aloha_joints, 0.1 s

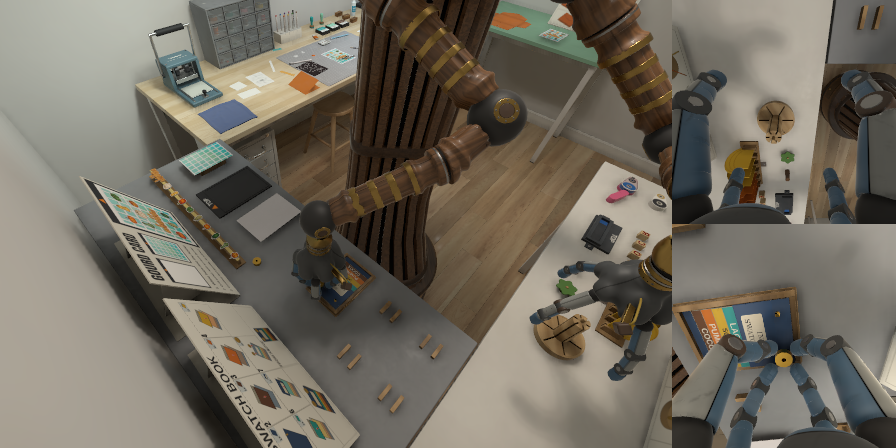R joints -53 69 126 114 -53 -69 22, 485 -292 40, 0 0 -100, -13 -99 0, 32, tips 0 -26 179, 26 0 178, 0 26 178, -26 -1 178. L joints 55 54 -82 102 56 -103 130, 661 285 213, 0 0 -100, 0 -100 0, 195, tips 0 110 179, 110 0 179, 0 -110 179, -110 0 179. Torso joints 505. Base. Camera 927 -275 859, -62 3 -78, 1 100 3
[0.964, 0.949, -1.433, 1.781, 0.974, -1.802, 2.272, 1.00, 0.000, 0.110, 0.179, 0.110, 0.000, 0.179, 0.000, -0.110, 0.179, -0.110, 0.000, 0.179, -0.918, 1.196, 2.207, 1.985, -0.929, -1.202, 0.386, 0.17, 0.000, -0.026, 0.179, 0.026, 0.000, 0.178, 0.000, 0.026, 0.178, -0.026, -0.001, 0.178, 0.505, 0.000, 0.000, 0.000]

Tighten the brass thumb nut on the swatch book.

[0.965, 0.948, -1.434, 1.781, 0.973, -1.801, 2.271, 1.00, 0.000, 0.110, 0.179, 0.110, 0.000, 0.179, 0.000, -0.110, 0.179, -0.110, 0.000, 0.179, -0.978, 1.114, 2.160, 1.983, -0.887, -1.287, 0.061, 0.17, 0.000, -0.026, 0.179, 0.026, 0.000, 0.178, 0.001, 0.026, 0.178, -0.026, -0.001, 0.178, 0.505, 0.000, 0.000, 0.000]
